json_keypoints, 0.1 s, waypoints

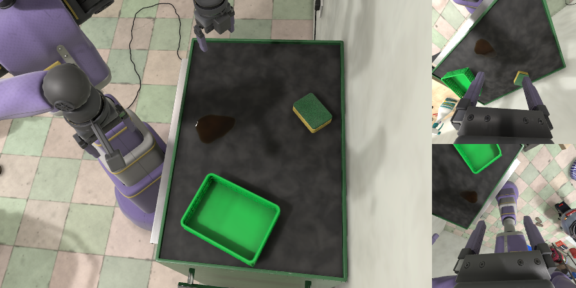R 378 2 1323, 0 0 -100, 0 -100 0, 68. L 269 324 1234, 0 0 -100, 0 100 0, 68. Camera 771 26 1950, -38 17 -91, 62 78 -11
{"right": {"points": [377.7, 2.6, 1442.9, 377.6, 46.4, 1322.8, 377.7, -41.6, 1322.9]}, "left": {"points": [269.0, 323.6, 1353.8, 268.9, 367.6, 1233.9, 268.9, 279.6, 1233.8]}}

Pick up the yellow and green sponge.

{"right": {"points": [377.9, 2.2, 1433.2, 377.8, 46.1, 1313.1, 377.8, -41.9, 1313.2]}, "left": {"points": [269.2, 323.4, 1343.9, 269.1, 367.5, 1224.0, 269.1, 279.5, 1223.9]}}
